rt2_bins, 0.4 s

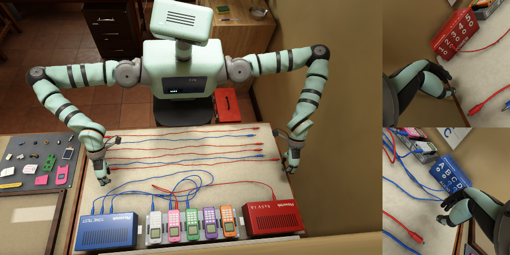R 450 -328 68, 1 0 -100, 100 0 1, 19, tips 12 23 104, 20 55 105, 5 54 105. L 455 410 68, 0 0 -100, -100 1 0, 18, tips 12 -24 104, 20 -54 105, 6 -55 105. Base. Camera 725 -45 892, -51 7 -86, 8 100 4

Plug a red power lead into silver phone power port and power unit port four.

0 130 128 127 128 128 128 195 128 128 128 128 128 128 128 128 128 130 128 127 128 128 128 197 128 128 128 128 128 128 128 128 128 118 128 128
